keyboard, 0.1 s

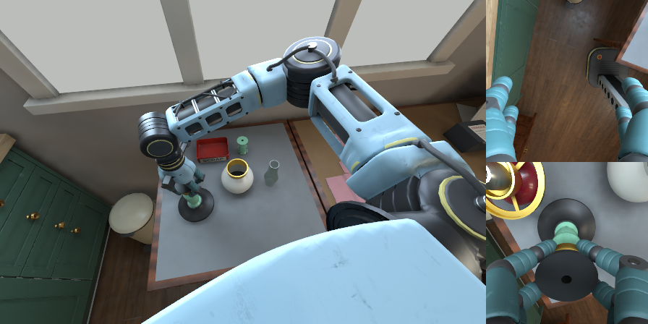R -161 486 239, 0 100 0, 99 0 -16, 19, tips 19 -18 129, 19 17 130, -19 18 130, -19 -18 130. L -518 164 -71, 0 100 0, 88 0 47, 112, tips 19 66 131, 19 -66 131, -19 -66 131, -19 66 131. Base. Head -28 56. Camera 625, 0 83 56, 100 0 0

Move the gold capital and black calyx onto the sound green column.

R> f1 x15
